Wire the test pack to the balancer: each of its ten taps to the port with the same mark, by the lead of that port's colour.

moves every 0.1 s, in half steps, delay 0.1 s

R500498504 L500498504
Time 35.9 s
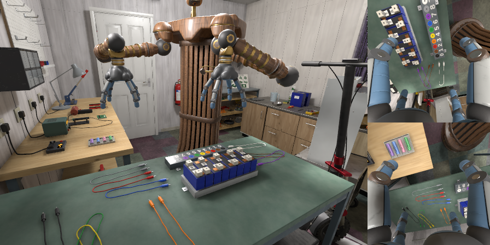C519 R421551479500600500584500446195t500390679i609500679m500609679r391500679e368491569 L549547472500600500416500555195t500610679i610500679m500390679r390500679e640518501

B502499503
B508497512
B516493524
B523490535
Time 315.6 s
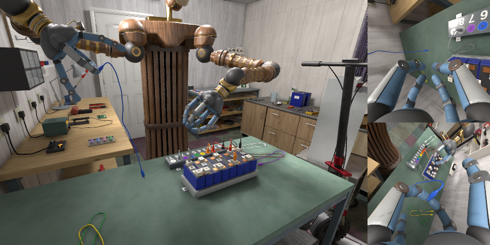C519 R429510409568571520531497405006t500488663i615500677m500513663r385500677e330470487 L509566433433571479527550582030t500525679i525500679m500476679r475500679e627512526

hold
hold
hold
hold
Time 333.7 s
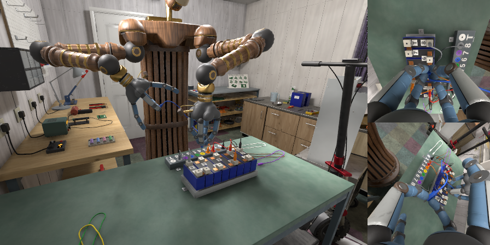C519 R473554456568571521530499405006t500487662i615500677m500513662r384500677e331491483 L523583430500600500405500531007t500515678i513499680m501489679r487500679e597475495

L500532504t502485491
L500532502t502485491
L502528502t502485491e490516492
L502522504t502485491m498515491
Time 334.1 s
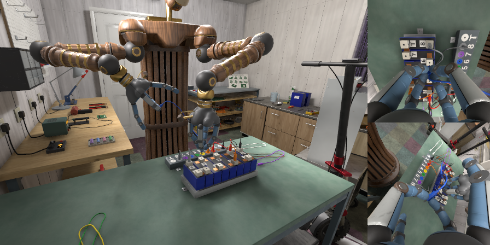C519 R473554455568571521530499405006t500487662i615500677m500513662r384500677e331491483 L523590430500600500405500531007t500515678i513499680m501489679r487500679e596480494

L502514504t502485491
L502510504t502484491
L502508504t502484491
L500508502t502484491
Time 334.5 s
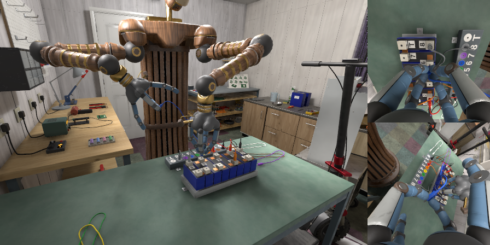C519 R473554455568571521530499405006t500487662i615500677m500513662r384500677e331491483 L523594430500600500405500531007t500515678i513499680m501489679r487500679e596482493

L502504502t502485491
Lt502484490i478502487m498517490r526503483
Lt502482488i476502484m498520487r529503480
Lt502484490i478502487m498517490r526503483
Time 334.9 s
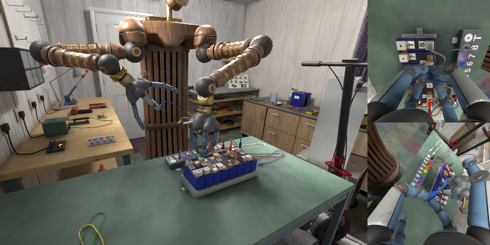C519 R473554456568571521530499405006t500487662i615500677m500513662r384500677e331491483 L523595430500600500405500531007t500515679i513499680m501489679r487500679e596483493

L502502504t502485491i480502488m498515491r525503484
L500506504t502485491
L500512506t503483490i477503486m498518489r528503482
L500518504t503481488i474503483m498521487r530503479
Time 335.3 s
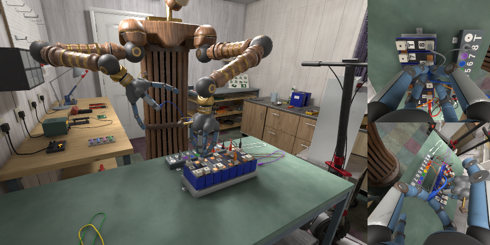C519 R473554456568571521530499405006t500487662i615500677m500513662r384500677e331491483 L523595430500600500405500531007t500515678i513499680m501488680r487500679e596483493

L500524504t503480487i472503481m498524485r532503477
L502526504t503480487
L502528504t500482489i470501480m499528480r529500481
L502530504
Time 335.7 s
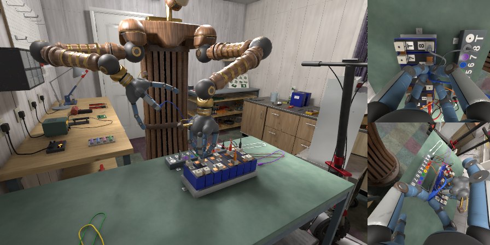C519 R473554456568571521530499405006t500487662i615500677m500513662r384500677e331491483 L523597430500600499405500531006t500515678i512499680m501489679r487500679e596485493

hold
hold
hold
hold
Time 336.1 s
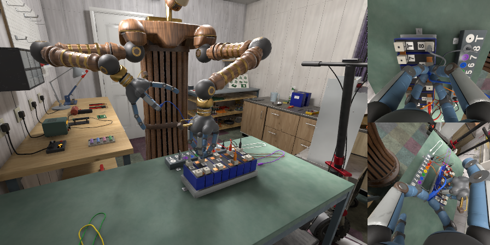C519 R473554456568571521530499405006t500487662i615500677m500513662r384500677e331491483 L523597430500600499405500531006t500515678i512499679m501489679r487499679e595485493

L504518504e494506496
L504508504
L502502504
L502498504
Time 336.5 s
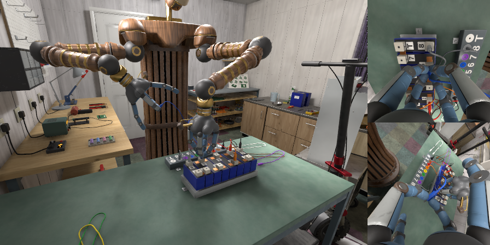C519 R473554455568570521530499405006t500487662i615500677m500513662r384500677e331491483 L523597430500600500405500531006t500515678i512499680m501489679r487499679e595484493

L502496504
L502496504
hold
L502496504
hold
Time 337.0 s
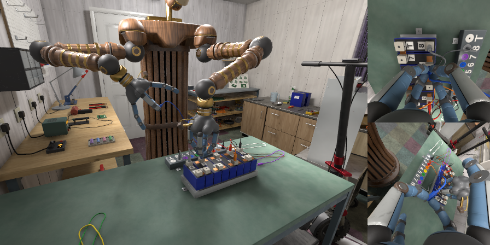C519 R473554455568571521530499405006t500487662i615500677m500513662r384500677e331491483 L523597430500600500405500531006t500515678i512499680m501489679r487500679e596484493

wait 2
L502500504t500491495i484500491m500515491r516500491
L502502504t500499500i499500500m500501500r501500500
Lt500501500i501500500m500499500r499500500
L502500504t500502500i501500500m500499500r498500500
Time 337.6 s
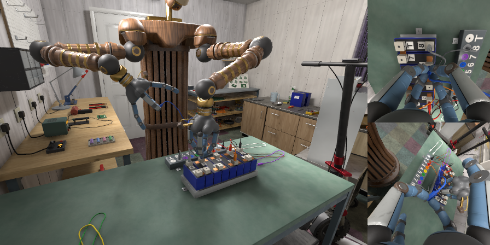C519 R473554456568571521530499405006t500487662i615500677m500513662r384500677e331491483 L523597430500600499405500531009t500516679i514499681m501488680r486500680e596484493

L502486504t500502499i501500499m500498499r498500499
L500468502t500502499i502500499m500498499r497500499
L500458502t500508499i511501498m499489499r491500499e498478500
L500454504t500508500m499489500r491500500e498476500
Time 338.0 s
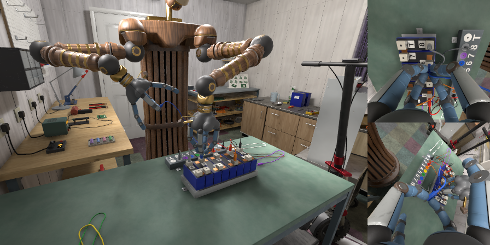C519 R473554455568571521530499405006t500487662i615500677m500513662r384500677e331491483 L523593430500600500405500531013t500519678i516499680m501486679r484500679e596482494

L500440502t500505500i509501499e496468500
L500426504t500501501e502460506
L497424512500510504500i501500500e513464513
L493432522498524510500
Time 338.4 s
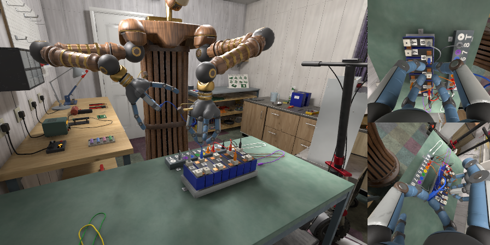C519 R473554455568570521530499405006t500487662i615500677m500513662r384500677e331491483 L523579431499600499405500532030t500525679i525500678m500476679r476500679e597474495

L490454533493540516500
L486470539489554523500
L484478543485558525500i499500500e556524539
L484480543483558523500e558528543
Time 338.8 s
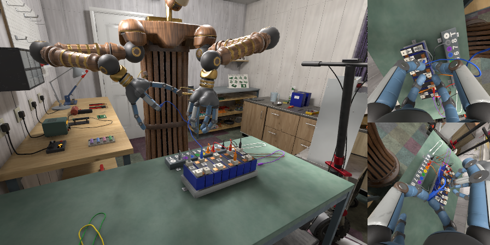C519 R473554456568570521530499405006t500487662i615500677m500513662r384500677e331491483 L519569437486599495422492562030t500525679i525500678m500476679r475500679e607472502

L482480545481558523500e554536544
L480480545477558523500e554542548
L480480545473556521500e550548548
L482480545471554519500e546548548
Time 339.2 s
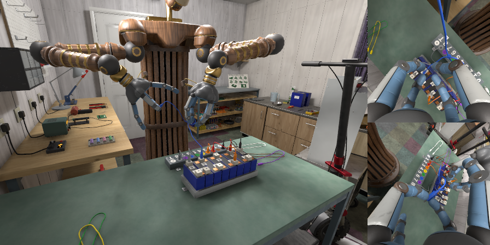C519 R473554455568570521530499405006t500487662i615500677m500513662r384500677e331491484 L514565446466594489458496591030t500525679i525500678m500476679r475500679e619478513

L484482545469554519500e546550552
L482480545467552520500
L482480545465550518500
R506504504 L482482545463548516500
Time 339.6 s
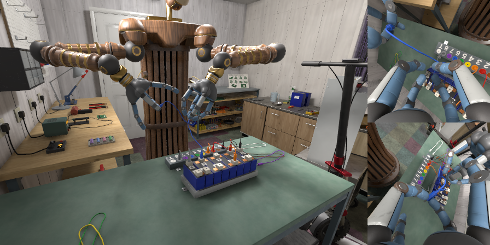C519 R473554456568570521530499405006t500487662i615500677m500513662r384500677e331491483 L509560455449584484497517598030t500525679i525500678m500476679r475500679e629488525

R522520507500502502500 L482482541463544516500e526558549
R543540512 L484484537465538514500e522552545
R555554517 L491490528472528511500e516538535
R561556519500500500500 L495492518482518507500e507530522
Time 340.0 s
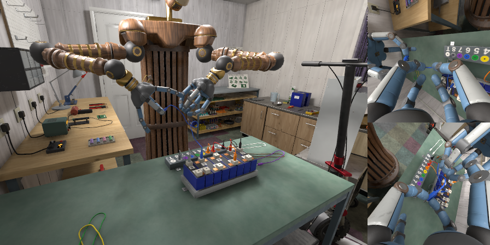C519 R479560457567571521530500404006t500487662i615500677m500513662r384500677e334492479 L504556463435573480523544587030t500525679i525500678m500476679r475500679e635499536

R561542519 L496496510492510502500e502516508
R559522519 L498498506498502502500
R551496520
R545472518 L500498504500500500500
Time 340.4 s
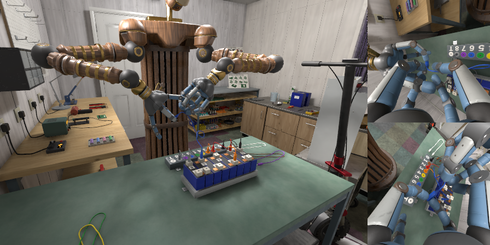C519 R492568461567571521530500404006t500487662i615500677m500513662r384500677e344496468 L503555465432571479527550582030t500525679i525500678m500476679r475500679e636503539

R539464514
R533466512
R518478507
R506492504
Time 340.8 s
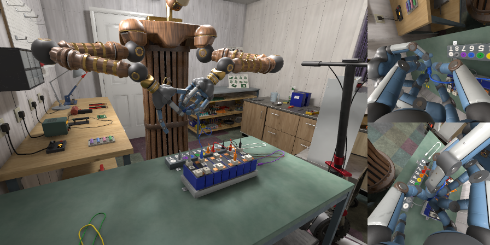C519 R500562464567571521529500404006t500487662i615500677m500513662r384500677e351491461 L503555465432571480527550582030t500525679i525500678m500476679r475500679e636503539

hold
hold
hold
hold
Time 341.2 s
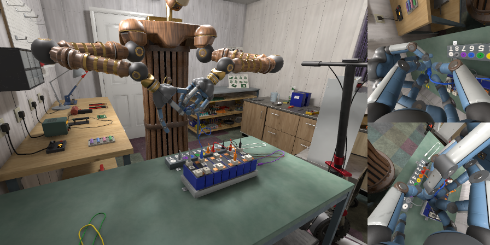C519 R500561464567571521529500404006t500487662i615500677m500513662r384500677e351491460 L503555465432571480527550582030t500525679i525500678m500476679r475500679e636503539

R500500500 L500500502
hold
hold
hold
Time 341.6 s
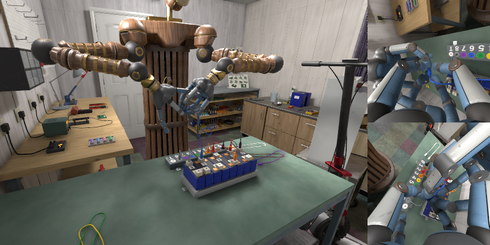C519 R500562463567571521529500404006t500487662i615500677m500513662r384500677e351491461 L503555465432571480527550582030t500525679i525500678m500476679r475500679e636503539

hold
R500498504 Lt500495500i496500501m500505500r505500500
hold
Lt500494500i495500500m500505500r506500500
Lt500494500i494500500m500506500r506500500
